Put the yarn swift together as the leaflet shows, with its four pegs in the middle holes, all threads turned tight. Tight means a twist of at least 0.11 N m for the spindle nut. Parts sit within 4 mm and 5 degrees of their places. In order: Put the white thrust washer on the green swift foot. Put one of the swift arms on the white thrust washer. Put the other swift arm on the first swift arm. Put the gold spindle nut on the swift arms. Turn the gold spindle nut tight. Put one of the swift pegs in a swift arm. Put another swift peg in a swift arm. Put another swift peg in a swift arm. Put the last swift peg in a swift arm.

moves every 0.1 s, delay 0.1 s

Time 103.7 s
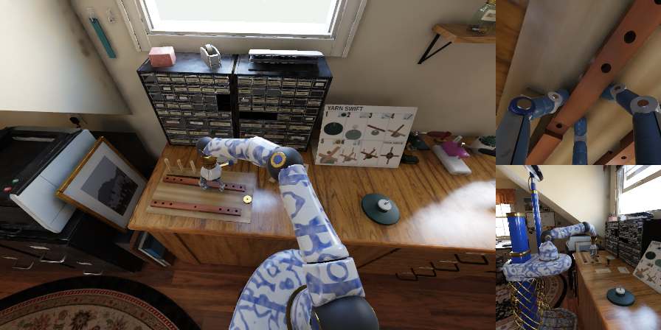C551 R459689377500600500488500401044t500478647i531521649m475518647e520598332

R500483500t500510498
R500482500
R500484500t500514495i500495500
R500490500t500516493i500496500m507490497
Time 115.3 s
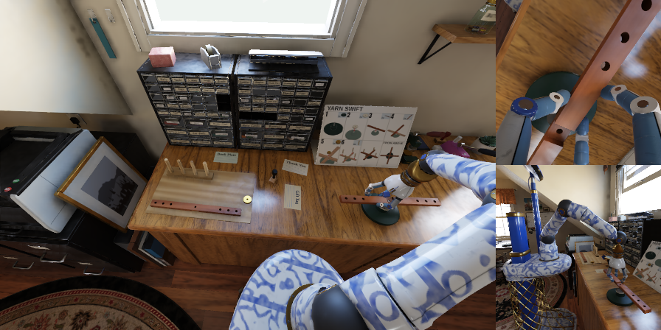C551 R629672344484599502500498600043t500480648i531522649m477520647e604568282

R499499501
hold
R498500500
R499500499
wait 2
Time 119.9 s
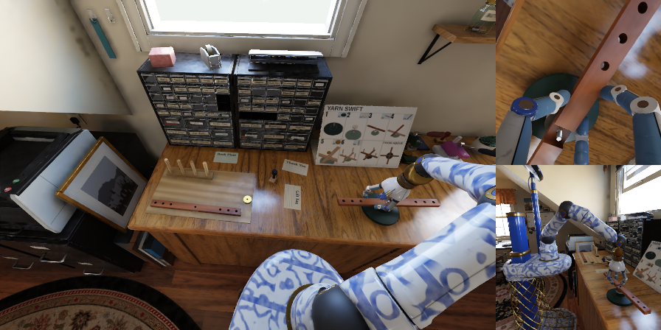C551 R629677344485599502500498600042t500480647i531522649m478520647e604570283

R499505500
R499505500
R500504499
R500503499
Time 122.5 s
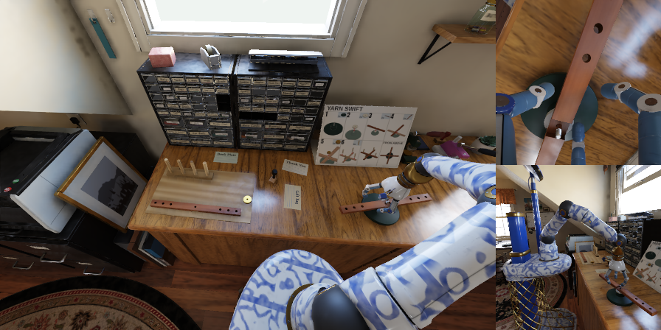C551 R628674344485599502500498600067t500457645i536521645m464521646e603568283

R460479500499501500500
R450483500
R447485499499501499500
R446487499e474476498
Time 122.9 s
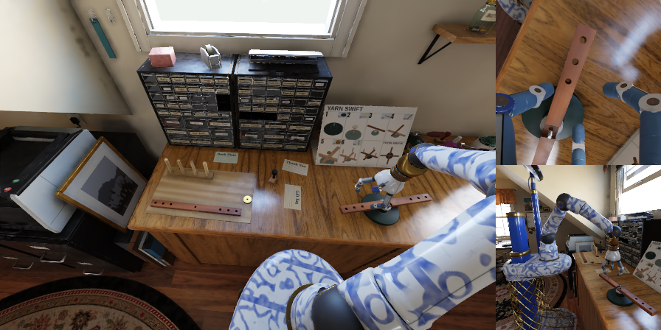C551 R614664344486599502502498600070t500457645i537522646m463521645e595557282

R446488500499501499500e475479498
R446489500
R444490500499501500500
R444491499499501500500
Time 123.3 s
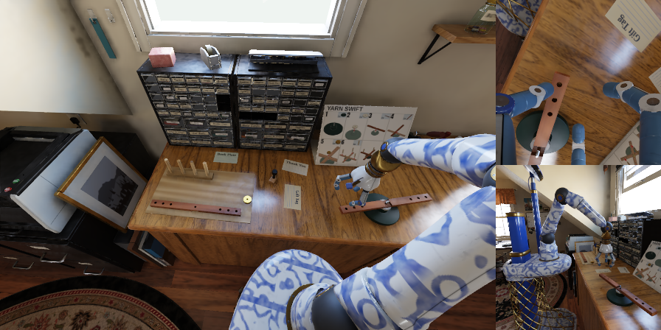C551 R592659345488599502503499600070t500457645i537522646m463521645e583547281

R445492500499501499500
R444494500
R444496500
R445497499500501500500
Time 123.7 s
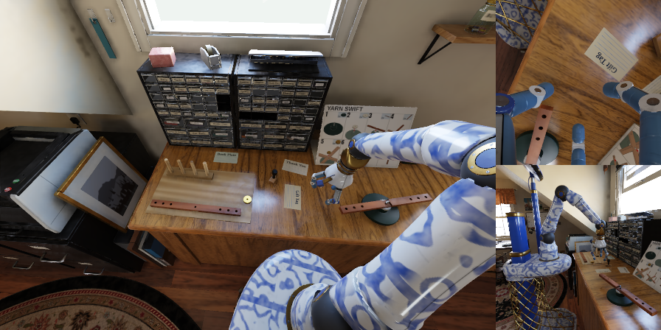C551 R568656345490600501504500600070t500457645i537522646m463521645e571541282

R445497499500501499500
R444498499
R445500500499500500500e482499509
R445501500499501500500e483502512
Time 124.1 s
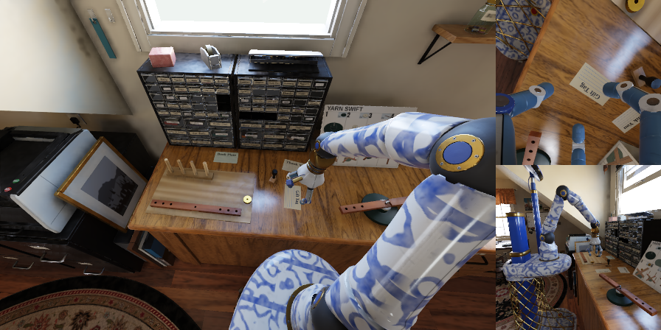C551 R545655345492600501506499600070t500457645i537522646m463522645e560538285

R444502500e481503514
R444504499500501499500e479504516
R445506499500501499500
R445508499
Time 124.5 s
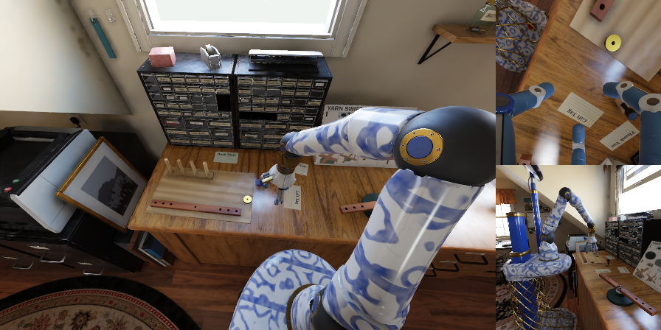C551 R522656346494600500507500600070t500457645i537522646m463522645e552539291

R446509500500501500500
R446511499
R446512499500501499500
R447514500
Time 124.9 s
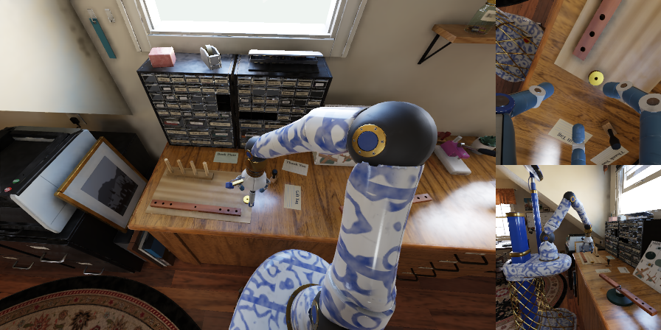C551 R502659346496600500508500600070t500457645i537522646m463522645e540543299

R447516500500501499500
R448517499
R448518499500501500500
R451518499500501500500e468525515
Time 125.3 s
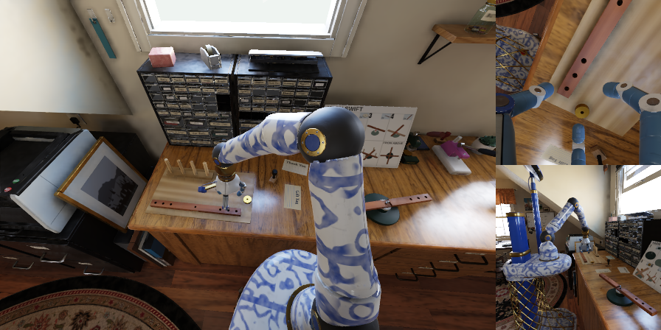C551 R476667346499600500510500600070t500457645i537522646m463522645e525551307

R454517500
R464514500500500500500
R476509500
R489504500501500500500
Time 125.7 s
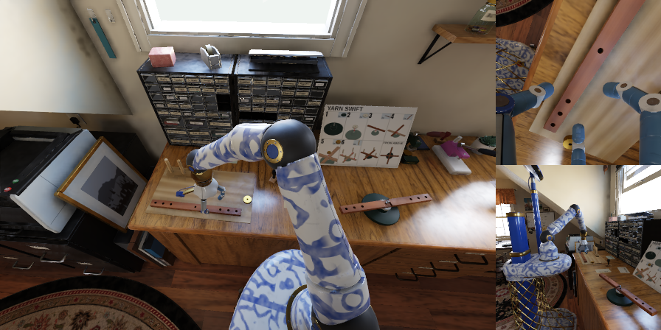C551 R458674346500600499511501599070t500457645i537522646m463522645e512561312

R497501500
hold
hold
hold
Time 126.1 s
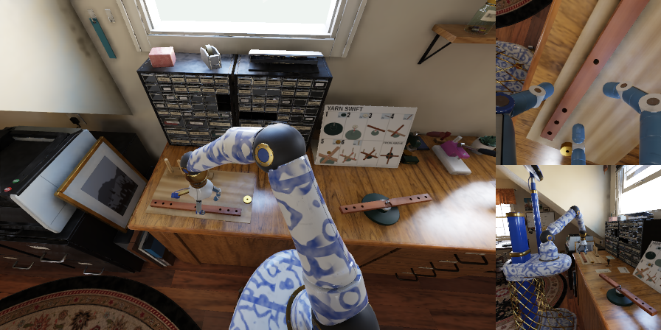C551 R455675347500600500511500599070t500457645i537522646m463522645e510563313

R502508502
R503516503
R503520503500501500500
R503518502
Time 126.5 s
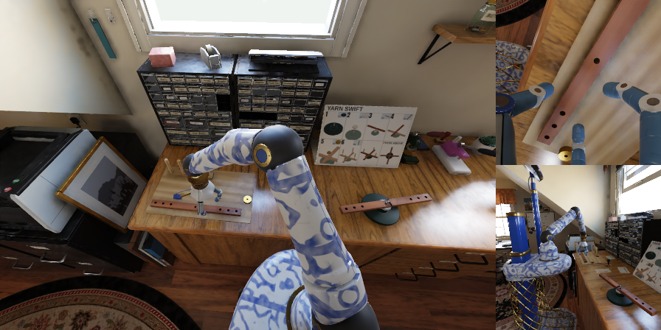C551 R455680347500600500511500599070t500457645i537522646m463522645e509565314

R502516501
R501514501
R500512501
R501511500
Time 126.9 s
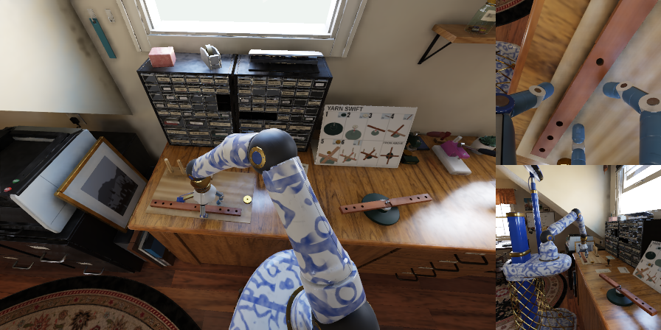C551 R456686348500600500512500599070t500457645i537522646m463522645e508569316

R501507500
hold
hold
Rt500507501i495497501m504497501
Rt500504503i496498502m504498502
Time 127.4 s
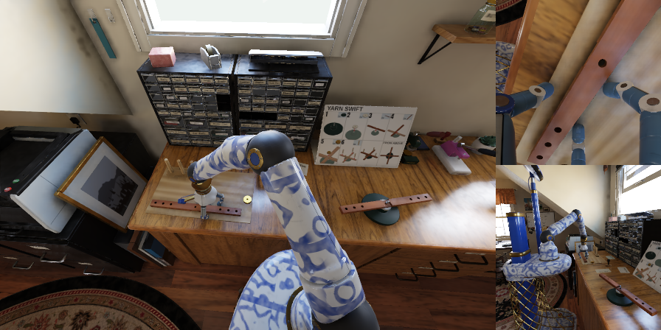C551 R456689348500600500512500599070t500457646i537522646m463521646e507570317

Rt500504503i496498502
Rt500505502i495497501m505497501
Rt500508501i494496500m506496500
Rt500509500i493496500m506496500
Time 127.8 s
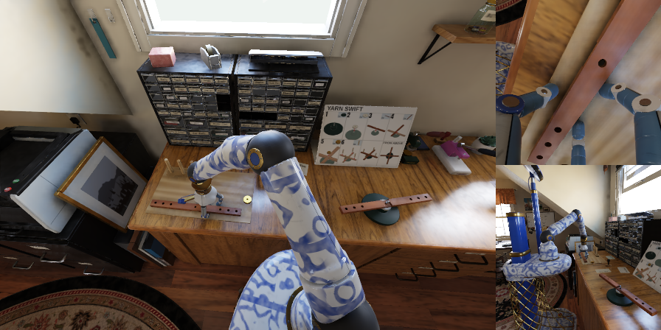C551 R456689348500600500512500599057t500464649i532519648m468519647e507570317

Rt500510499i493496499m506496499
Rt500510498i494496499m506496499
Rt500510498i495497499
Rt500510498i493495498m506496499
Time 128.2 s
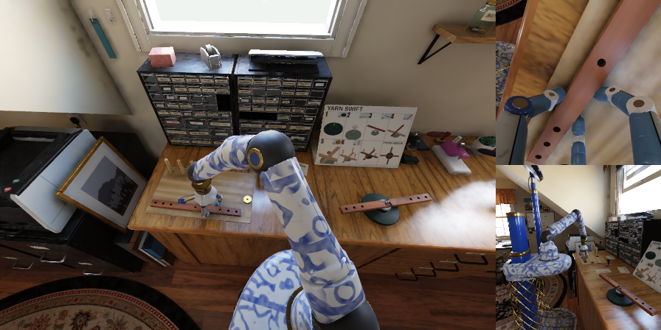C551 R456689348500600500512500599042t500473648i525516647m474516647e507570317

Rt500511498i493493498
Rt500512497i494491497m505494499
R500499500t500513496i495489497m505492499
R500496500t500516494m505490498
R500493500t500516493m505489497
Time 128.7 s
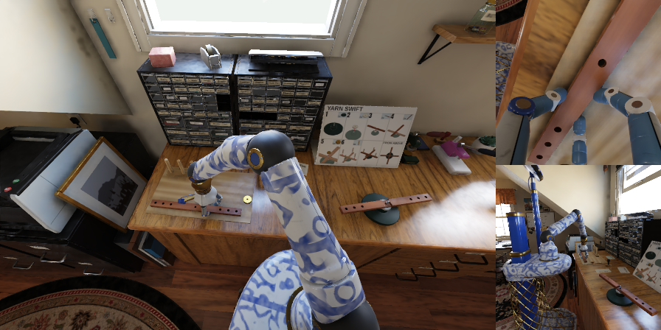C551 R456689348500600500512500599039t500475649i524516647m476516648e507570316

R500487500
R500484500
R500483500
R500484500
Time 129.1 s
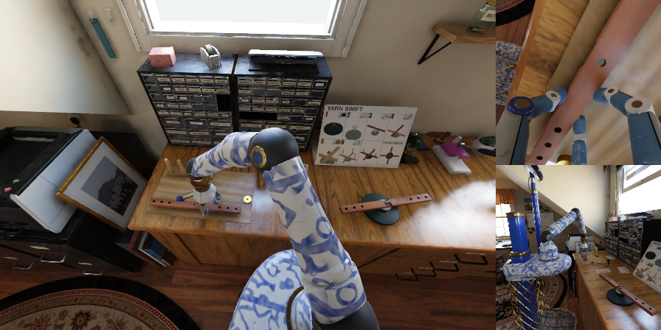C551 R456683348500600500512500599038t500475648i524515647m476516647e508568315

R500490499
hold
hold
hold
R511494499500502501500
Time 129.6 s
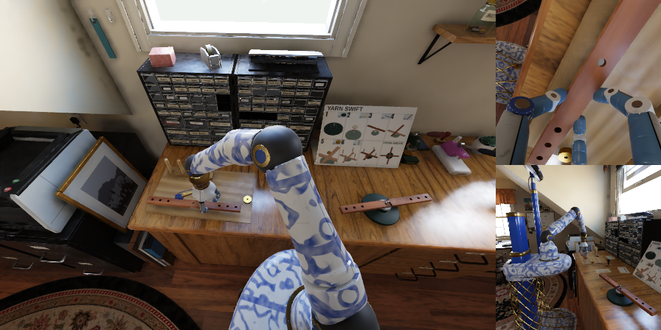C551 R456680348500600500512500599038t500475648i524515647m476516647e509565314

R524489499500505501500
R538483498500507500500e527478493
R546480497500509500500
R550477497500510500500
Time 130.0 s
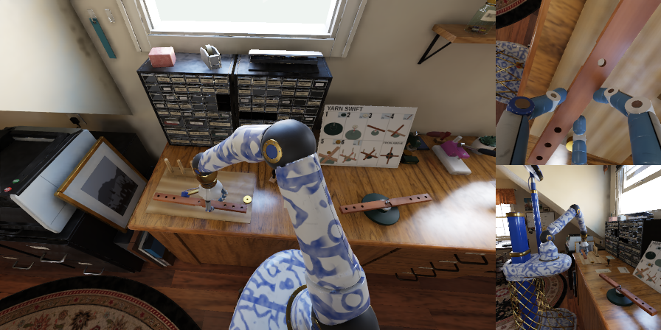C551 R465676347500600500518500598038t500475648i524515647m476516647e515559312

R552477497499511500500
R553478497499511500500
R554479497499511499500
R554480496500511499500
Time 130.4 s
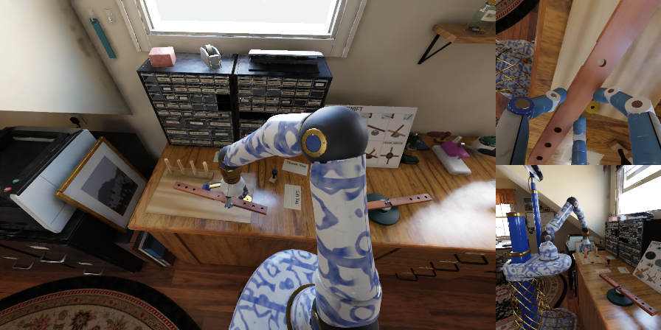C551 R486667345499600501532500595038t500475648i524515647m476516647e529547304

R554482497500511500500
R555484497500511500500
R556486497499511499500
R556488497499510499500
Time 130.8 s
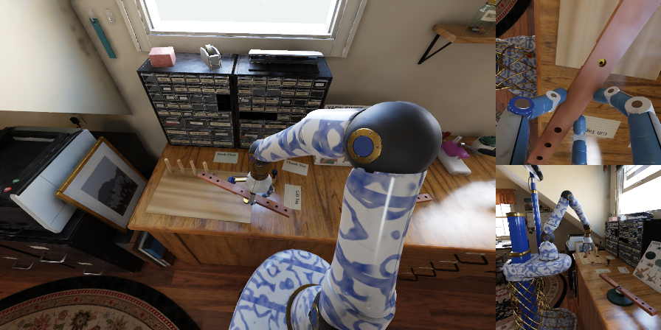C551 R509659343499600501547500588038t500475648i524515647m476516647e540539293

R556490497500510500500
R556492497500511500500
R557494496500511500500
R557496497500511499500e517497489
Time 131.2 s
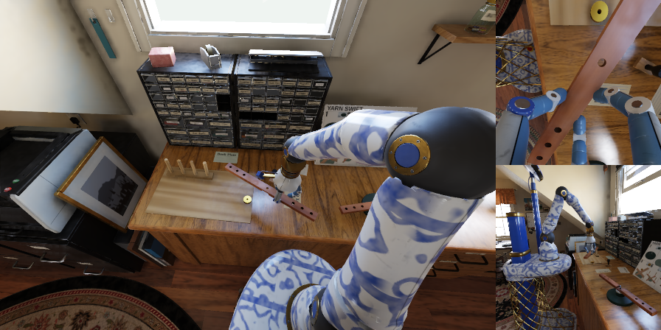C551 R529655342499600501558500581038t500475648i524515647m476516647e547535284

R557498497500511499500
R558499497500511499500
R557500496500510500500
R556501496500510500500
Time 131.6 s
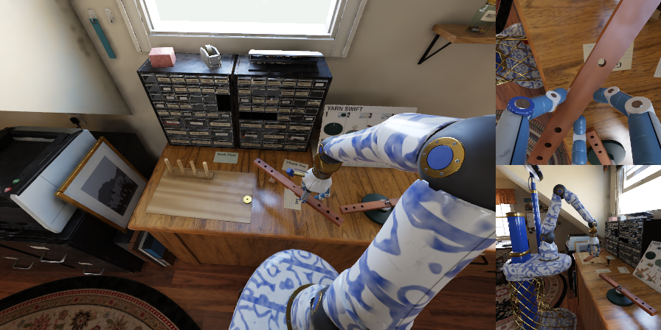C551 R556654339499600501572500569038t500475648i524515647m476516647e554535280

R557501496500511500500
R557502497500511499500
R557503496500511499500
R557504496500511500500
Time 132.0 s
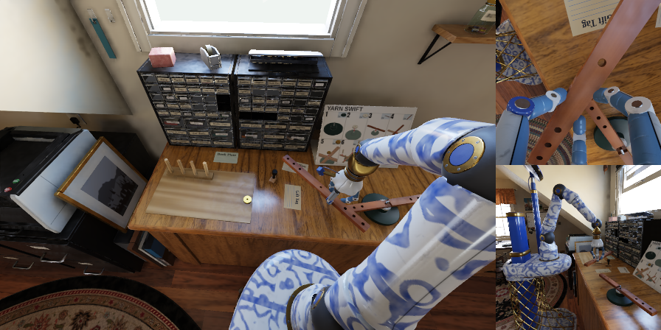C551 R580655337498600501582501557038t500475648i524515647m476516647e562536280

R556504496500511500500
R556505497501510499500
R557506497501510499500
R556507496500511500500e529517503
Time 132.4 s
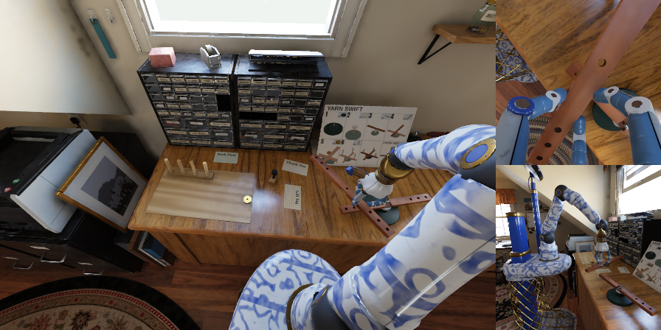C551 R604657335498600501590501544038t500475648i524515647m476516647e572541282

R556508496500511500500e530519503
R556508496501511499500e529520504
R555509497501510499500
R553509497501510500500
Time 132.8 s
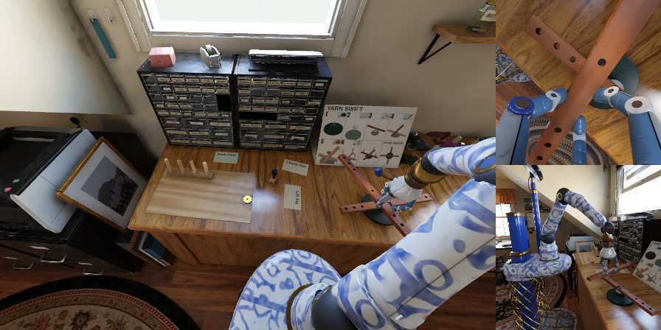C551 R627660333498600501596502529038t500475648i524515647m476516647e584549284

R550508497501509500500
R540506497500508499500
R526504499500505499500
R513502500
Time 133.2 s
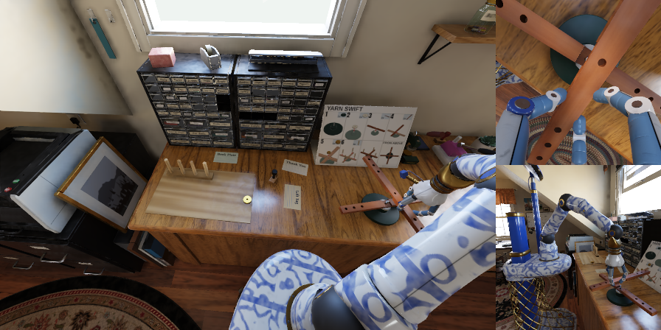C551 R646664331497600502598502517038t500475648i524515647m476516647e595559286

R504500500501501499500
R500499500
hold
R499500500
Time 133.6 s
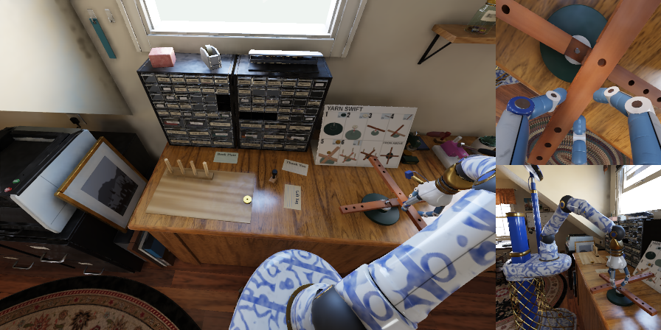C551 R651665331498600502599501514038t500475648i524515647m476516647e596561286

R494504498
R489508496
R486510494
R486511494
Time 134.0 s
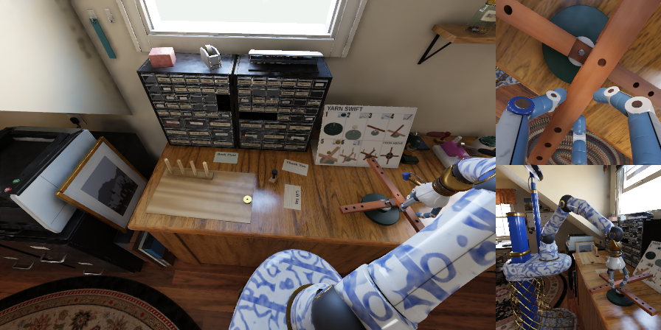C551 R649666330499600502599501514038t500475648i524515647m476516647e596560286

R489511496501500501500
R493510498
R497506499
hold
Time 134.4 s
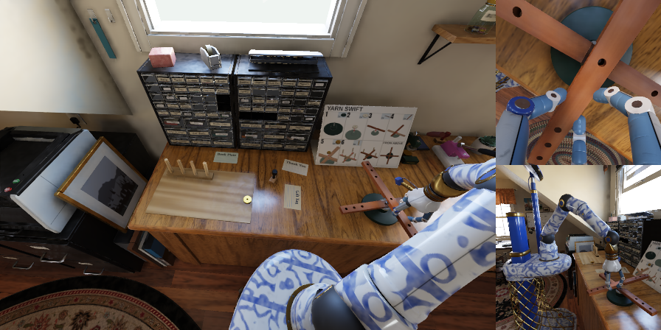C551 R644671329498600503599502514038t500475648i524515647m476516647e595559286

hold
R500500500
R501502500
R502504501
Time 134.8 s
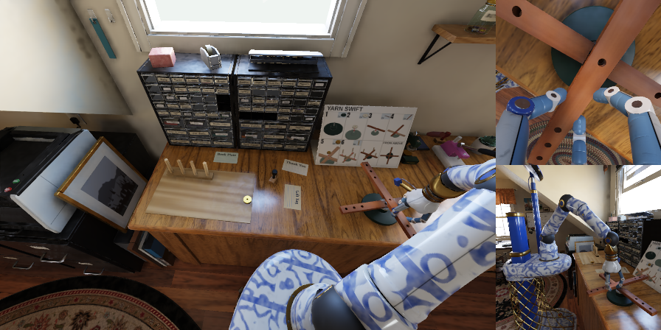C551 R644672328498600502599502514038t500475648i524515647m476516647e595559286

R502504501
R501504500
R500503499
R499502500
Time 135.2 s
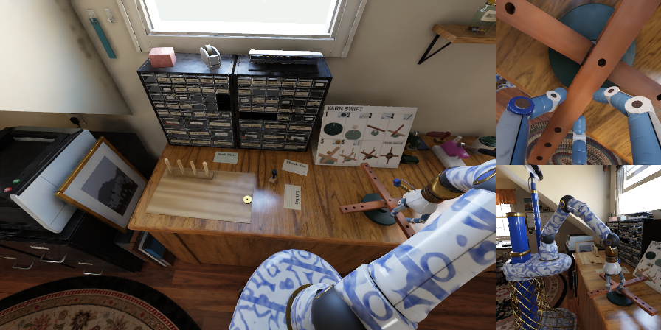C551 R645674329498600502599502514038t500475648i524515647m476516647e596561286

R498502500
R498502500
R499501499
R501500498
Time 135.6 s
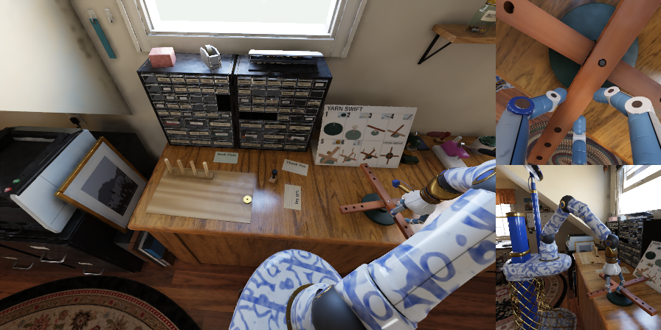C551 R644675329498600503599502514038t500475648i524516647m476516647e596561286

R503500499
R503500501
R501500502
R498499503
